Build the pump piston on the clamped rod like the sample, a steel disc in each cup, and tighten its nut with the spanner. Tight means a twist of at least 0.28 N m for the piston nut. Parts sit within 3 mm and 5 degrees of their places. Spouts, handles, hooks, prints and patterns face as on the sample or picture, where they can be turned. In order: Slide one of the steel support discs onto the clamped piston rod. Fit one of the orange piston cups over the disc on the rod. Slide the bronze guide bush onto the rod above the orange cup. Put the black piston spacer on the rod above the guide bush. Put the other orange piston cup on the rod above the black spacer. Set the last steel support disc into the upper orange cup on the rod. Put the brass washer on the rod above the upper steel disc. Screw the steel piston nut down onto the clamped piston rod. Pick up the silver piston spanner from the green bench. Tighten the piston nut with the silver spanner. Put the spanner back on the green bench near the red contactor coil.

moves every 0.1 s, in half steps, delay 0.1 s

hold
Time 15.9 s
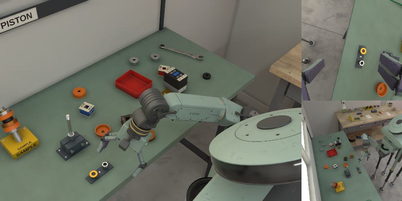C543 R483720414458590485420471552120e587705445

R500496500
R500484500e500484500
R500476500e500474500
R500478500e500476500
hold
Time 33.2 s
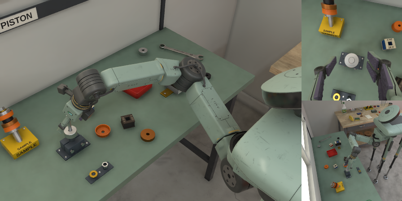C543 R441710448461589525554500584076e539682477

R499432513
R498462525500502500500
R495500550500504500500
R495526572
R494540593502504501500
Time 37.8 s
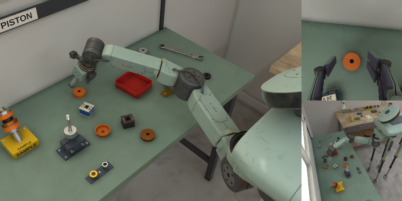C543 R436733522465589529564500577076e543699485

R500510500
R500520500
R499526502e503518503
R499528502e503520503
R500526500e503518503
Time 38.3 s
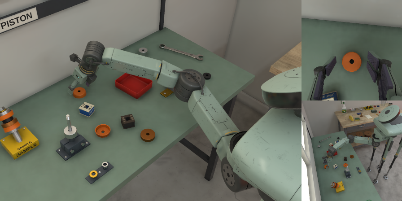C543 R435738522465589529564500577076e543702485

R500520500
R500510500
hold
hold
R500500500500500500475
hold
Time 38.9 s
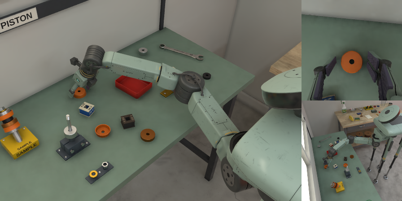C543 R435740522465589529564500577076e544704486

hold
hold
hold
hold
hold
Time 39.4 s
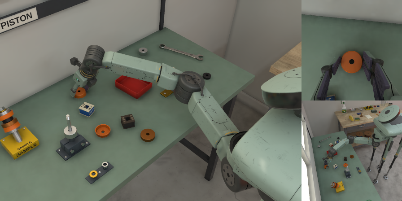C543 R435740522465589529564500577055e544704486

hold
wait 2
R500488500
R500472500
R502446496
R502426490
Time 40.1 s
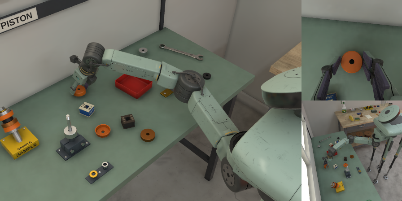C543 R436736522465589529564500577055e543702485

R503416469500496500500
R502418446500494500500
R504430425500492500500
R505442413500490500500
R507450409500490500500
